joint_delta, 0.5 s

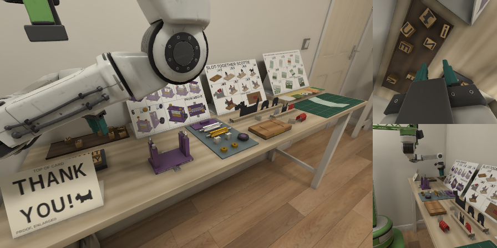R joints -79 72 89 103 -76 -89 30, 740 161 75, 7 -10 -99, -80 -60 1, 40. Torso joints 410. Base. Camera 9 172 414, 76 -46 -46, -54 -84 -4

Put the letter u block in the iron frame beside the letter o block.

R640461443390586552185500 B500500500
